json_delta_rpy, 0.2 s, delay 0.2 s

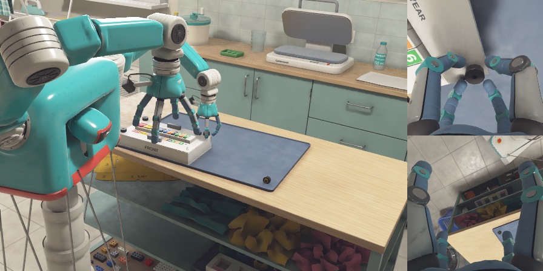R 391 -150 367, 0 0 -100, 0 100 0, 126, tips 0 -73 123, 72 0 123, 0 72 123, -72 0 123. L 333 497 76, 0 0 -100, -23 97 0, 38, tips 0 26 123, 25 0 123, 0 -26 124, -25 0 123. Base. Camera 695 -1026 756, -22 89 -40, 97 25 4

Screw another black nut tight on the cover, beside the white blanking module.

{"left": {"position": {"x": 0.7, "y": 0.1, "z": -0.3}, "rotation": {"roll": 0.0, "pitch": 0.0, "yaw": 8.3}, "grip": 0.16, "index": {"index_x": 0.9, "index_y": 0.0, "index_z": 0.0}, "middle": {"middle_x": 0.0, "middle_y": 4.3, "middle_z": 0.1}, "ring": {"ring_x": 3.5, "ring_y": 0.0, "ring_z": 0.1}}}
